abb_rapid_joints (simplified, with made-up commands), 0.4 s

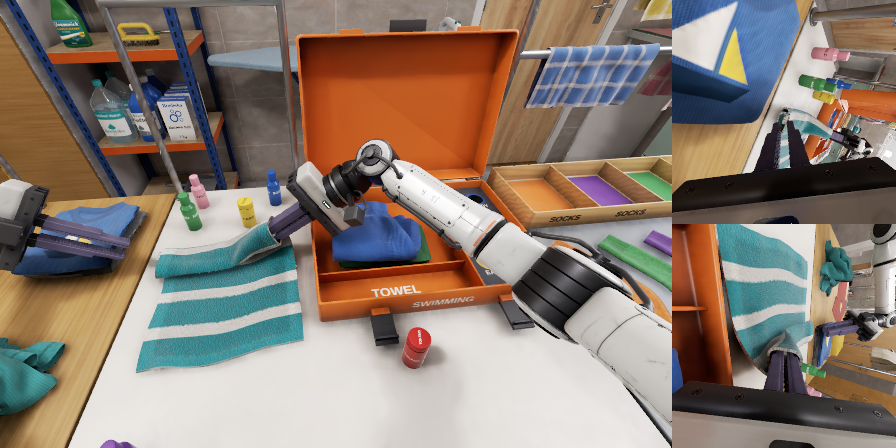R joints 63 10 -56 56 -82 67 -145, 578 95 856, -2 81 -59, 12 58 80, 3. L joints 52 41 -14 48 89 -102 -150, 568 348 863, 16 -77 -61, 54 -45 71, 13. Torso joints 292. Base. Head -5 42. Camera 154 -7 1268, 74 -7 -67, -9 -100 0
T_ROB_R: MoveAbsJ [62.9,9.7,-55.5,56.1,-82.1,67.0,-145.2], v10, fine, tool0;
T_ROB_R: g_MoveTo 3.0;
T_ROB_L: MoveAbsJ [51.8,41.2,-13.8,47.6,89.4,-101.6,-150.2], v10, fine, tool0;
T_ROB_L: g_MoveTo 12.9;
Set_torso [291.9];
Set_base [0.0,0.0,0.0];
Set_head [-5.0,42.1];

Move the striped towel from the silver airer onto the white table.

T_ROB_R: MoveAbsJ [63.0,9.7,-55.6,56.1,-82.1,67.1,-145.0], v10, fine, tool0;
T_ROB_R: g_MoveTo 1.2;
T_ROB_L: MoveAbsJ [45.7,45.7,-13.5,69.5,85.1,-96.6,-140.2], v300, fine, tool0;
T_ROB_L: g_MoveTo 29.6;
